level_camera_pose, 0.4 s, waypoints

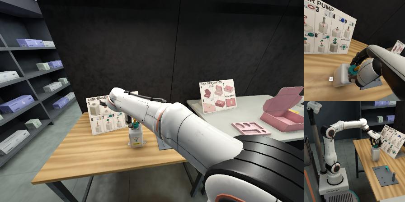R -112 450 507, -1 100 3, 34 -2 94, 35, tips 22 38 176, 34 93 178, 9 97 178, -15 61 80, -31 59 73. Base. Camera 1374, 0 48 88, 100 0 0
R472613377499600503534498594035t500500500i500500500m500500500r500500500l500500500 B500500500

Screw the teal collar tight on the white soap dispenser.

R472612377500600502590499544021t501517496i499490498m500489497r500501499l501500500
